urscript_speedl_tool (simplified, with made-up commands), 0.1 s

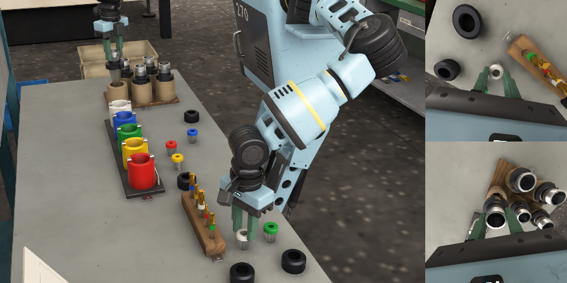R -331 539 1598, -1 100 0, 59 1 81, 40. L 68 680 847, -1 100 0, -69 -1 73, 31. Base. Camera 727, 0 48 88, 100 0 0

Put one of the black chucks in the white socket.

right: speedl(in_tool([-0.044, -0.045, -0.057, -0.02, -0.02, -0.59]), a=5)
right: rq_move(182)
left: speedl(in_tool([0.000, 0.000, 0.000, 0.00, 0.00, 0.00]), a=5)
left: rq_move(205)
set_base([0.000, 0.000, 0.00])
